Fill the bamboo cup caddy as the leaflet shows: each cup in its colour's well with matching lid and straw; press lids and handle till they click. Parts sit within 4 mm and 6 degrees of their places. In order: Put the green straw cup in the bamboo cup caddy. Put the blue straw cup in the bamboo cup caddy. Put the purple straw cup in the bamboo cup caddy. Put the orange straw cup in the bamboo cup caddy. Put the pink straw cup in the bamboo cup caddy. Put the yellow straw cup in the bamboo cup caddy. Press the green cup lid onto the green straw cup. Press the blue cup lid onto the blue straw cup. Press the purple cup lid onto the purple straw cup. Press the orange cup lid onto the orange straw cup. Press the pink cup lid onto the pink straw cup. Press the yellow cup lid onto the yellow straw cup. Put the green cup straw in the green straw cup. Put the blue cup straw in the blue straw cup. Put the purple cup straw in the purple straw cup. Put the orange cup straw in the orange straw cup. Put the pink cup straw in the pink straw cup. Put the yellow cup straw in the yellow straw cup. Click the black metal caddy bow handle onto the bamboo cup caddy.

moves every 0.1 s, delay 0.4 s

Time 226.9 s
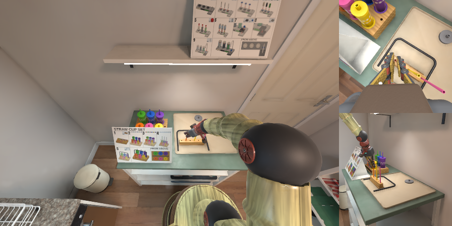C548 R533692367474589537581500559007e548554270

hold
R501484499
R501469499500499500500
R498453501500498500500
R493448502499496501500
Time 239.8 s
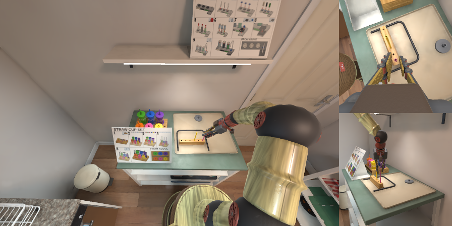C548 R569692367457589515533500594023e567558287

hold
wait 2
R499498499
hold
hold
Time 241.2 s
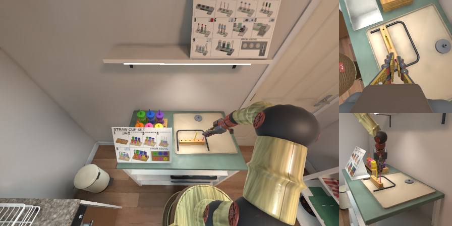C548 R569692367457589515533500594006e567558287

R482447514
R472454520
R462463524
R456468524
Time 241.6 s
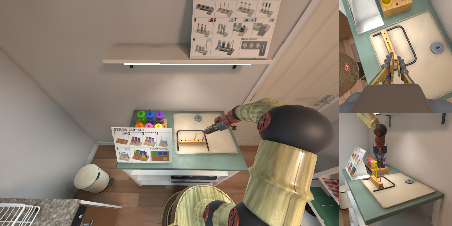C548 R568676368458589515533500594006e563552280

R451474520
R448478517
R445482514
R444485513
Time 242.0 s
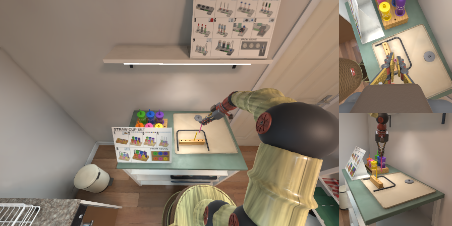C548 R557662376458590514533500594006e559548279

R444488511
R443490509
R443492507
R442494505501499501500
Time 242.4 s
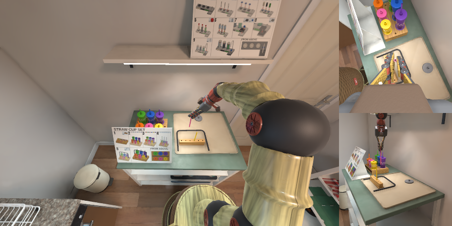C548 R533654383458590514533500594006e551546279

R442497504
R442499503
R442501503
R443502502
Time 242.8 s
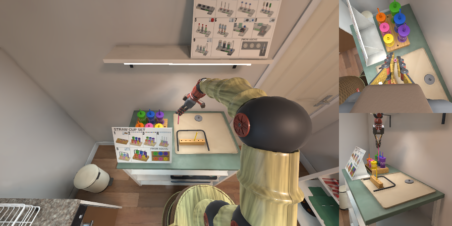C548 R513651386458590514533500594006e546546280

R444504502
R446505502
R453508502
R460508502
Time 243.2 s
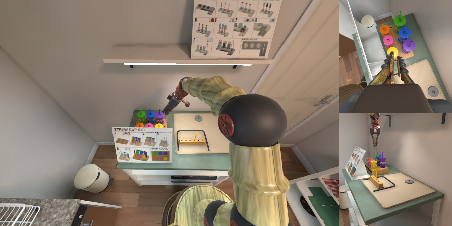C548 R486651388458590514532500595006e537548284

R471506501
R480504501
R491501500
R498500499
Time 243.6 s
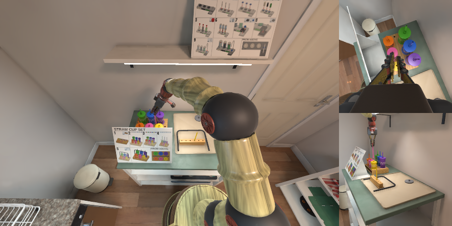C548 R469654389458590514532500595006e532550288

hold
hold
hold
hold
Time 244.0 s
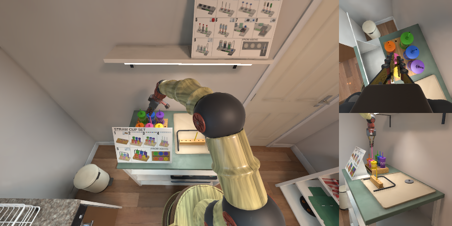C548 R461656390457589514532500595006e528552290

R502498499
hold
hold
hold
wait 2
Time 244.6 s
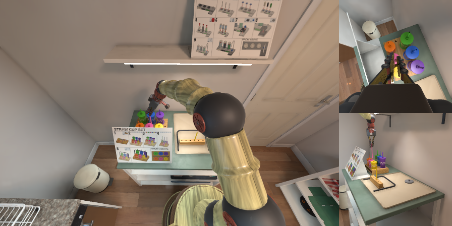C548 R461656390457589514532500595006e528552290

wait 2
R493499496
R486501494
R485506494
R492509496
R498510498
R501508499
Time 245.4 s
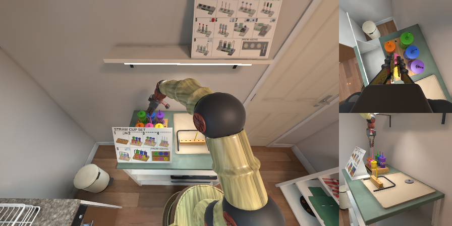C548 R459656389457589514532500595006e526552290

R502504499
hold
hold
hold
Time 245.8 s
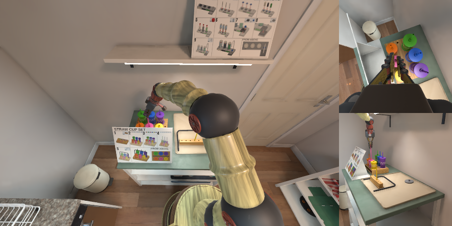C548 R456660388457589514532500595006e526553291

hold
R502510499
R502522499
R502533499500500501500
R502534500
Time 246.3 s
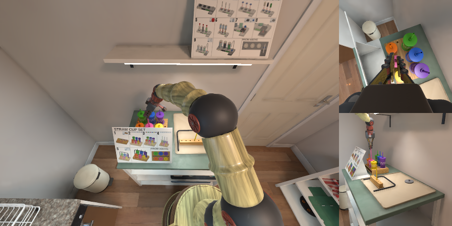C548 R456662388457589514532500595006e525554292

R502535499
R502531498
R502525498
R501518498
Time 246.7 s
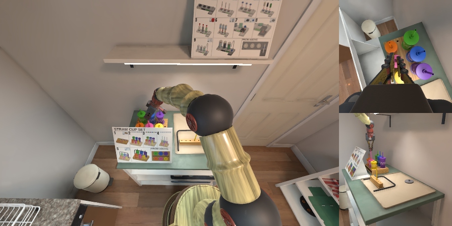C548 R456669389457589514532500595006e524557295

R501514499
R501511499
R501506499
hold
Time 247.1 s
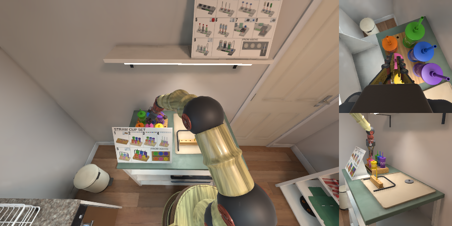C548 R456683388456589514532501595006e522562299

hold
R502500498499500500516
hold
hold
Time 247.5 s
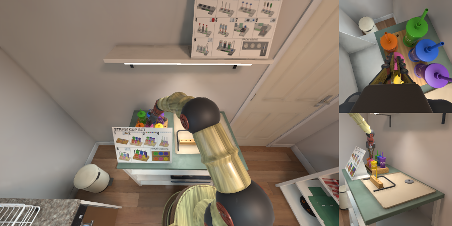C548 R456688389456589515532500595006e522564301

R501500498500500500500
hold
hold
hold
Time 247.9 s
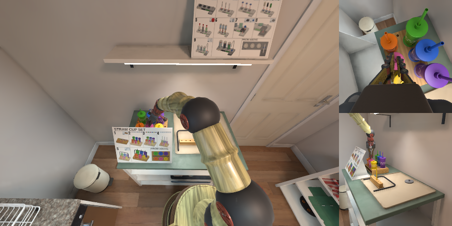C548 R456688389456589514532501595006e522564301

hold
hold
hold
R508485497
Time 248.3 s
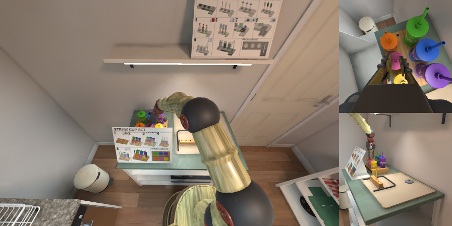C548 R456688388456589514532501595023e522564301

R516471495
R528458493
R537457490
R547463492500501500500
R553472492
R557483490
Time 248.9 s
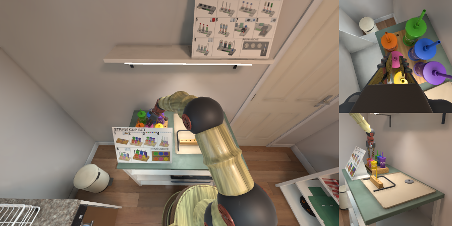C549 R459683388456589514532501595023e524561298

R558487489499501499500
R559492487
R560495485500501499500
R560499483
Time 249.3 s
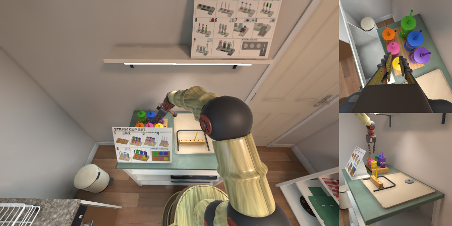C548 R476669385456588515533500594023e533553289

R559501483
R559504483499501499500
R559508482
R558512482
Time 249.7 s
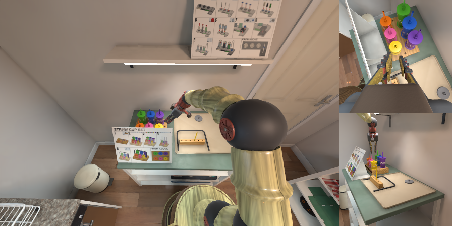C548 R499666380456589516534500594023e542549281

R557514482500501499500
R555517483
R553521484
R546521488
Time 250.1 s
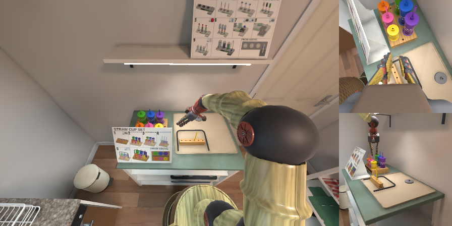C548 R524668373456589516535500594023e550548275

R539519490
R529516493500501499500
R521511494
R510506496
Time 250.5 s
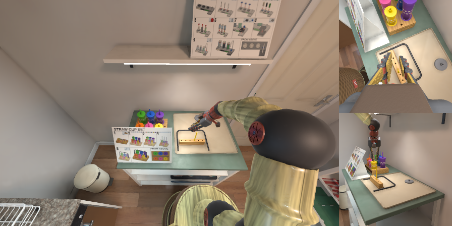C548 R543674368457589517536500593023e554550275

hold
R500500499
hold
hold
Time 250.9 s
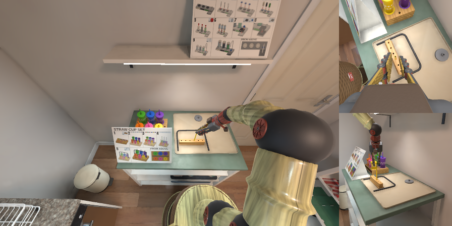C548 R556682365457589517537500593023e559552278

R500498499
hold
hold
hold
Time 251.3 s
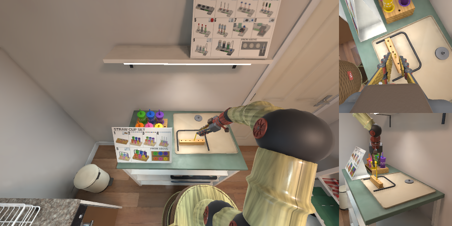C548 R557682365457589517537500593023e559553278

hold
hold
R499499499
hold
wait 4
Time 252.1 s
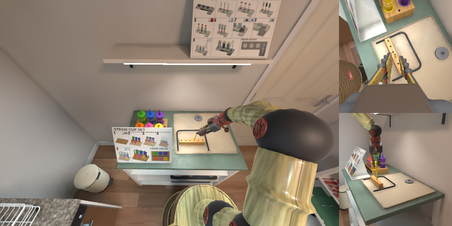C548 R556682365458589517537500593023e559553278

hold
R496506500
R492514501
R489519502
R491517503
R492514502
R494511500
R497505500
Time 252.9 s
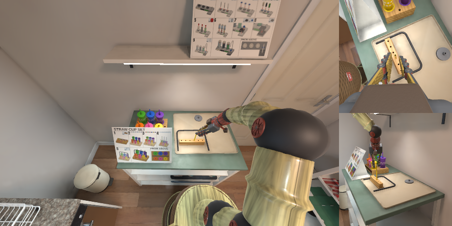C548 R554686366457589517537500593023e559555281

hold
hold
R500499499500500499477
R500499499
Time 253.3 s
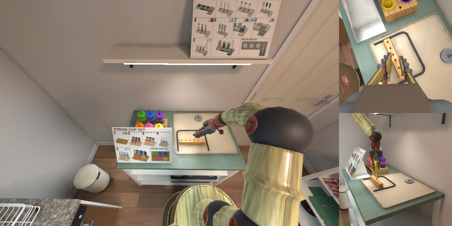C548 R551692366458589517537500593023e559556283

R500499499500500500500
hold
hold
hold
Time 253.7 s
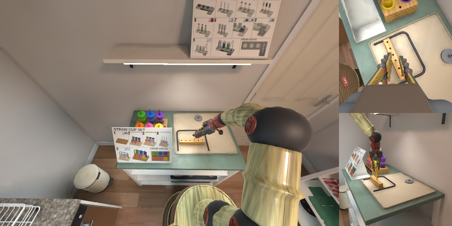C548 R551692367458589517537500593023e559557284

hold
hold
hold
hold
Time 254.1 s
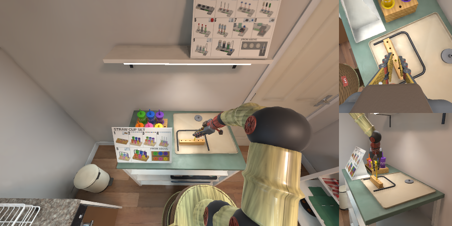C548 R551693367458589517537500593013e559557284

hold
hold
R500485499
R500470499
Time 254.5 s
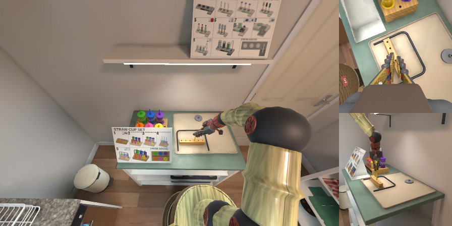C548 R551693367458589517537500593007e559557284

R497454501
R492449501
R481450506
R470456510499499500500
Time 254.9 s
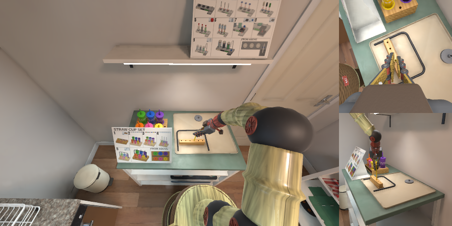C548 R551690367458589517537500593006e559556283

R460464514
R456470515500499501500
R452476515
R451481515501499501500
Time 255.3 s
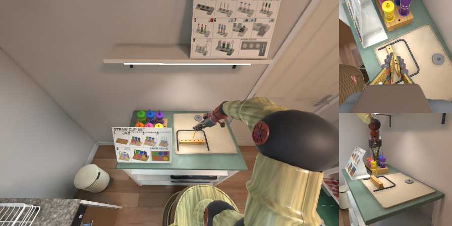C548 R546671369458589517537499593006e555549274

R449486516
R448490516500499501500
R448492517
R448495516
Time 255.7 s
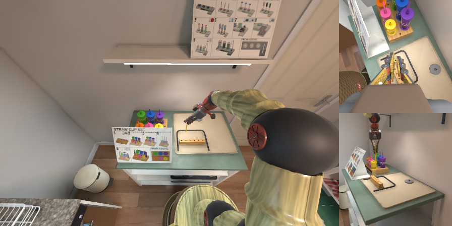C548 R528660375459590516536500593006e550546272

R450496515501499501500
R452498514
R458499512
R464500511
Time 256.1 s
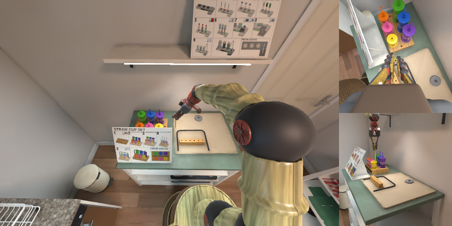C548 R507656382459590515535500594006e545546277

R474500508
R482500505
R491499502
hold
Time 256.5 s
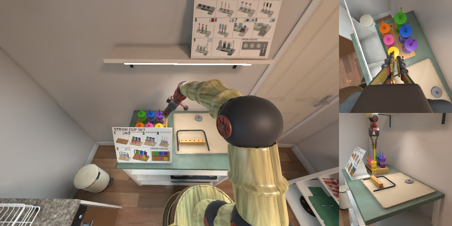C548 R489656387459590515534500594006e539548283

hold
hold
hold
hold
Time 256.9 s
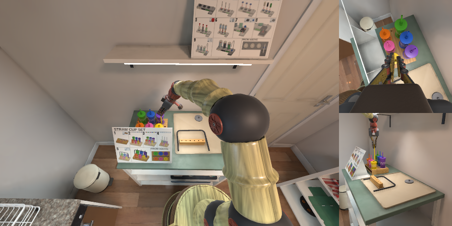C548 R482656389458589515534500594006e536550286

hold
R502498499
hold
hold
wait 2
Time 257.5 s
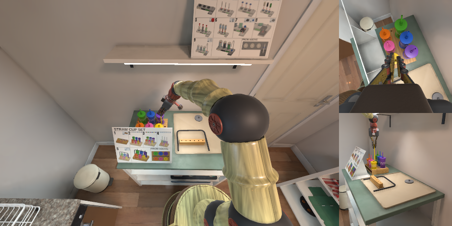C548 R482657389458589516534500594006e536550286

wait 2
R493499496
R485500494
R485505494
R491508496
R498510498
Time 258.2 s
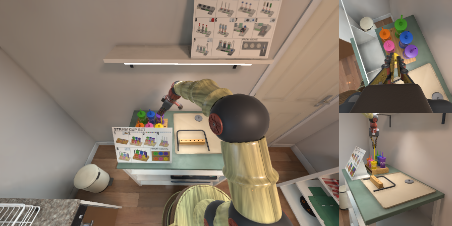C548 R482656389458589516534500594006e536550286

R501508499
R502505499
hold
hold
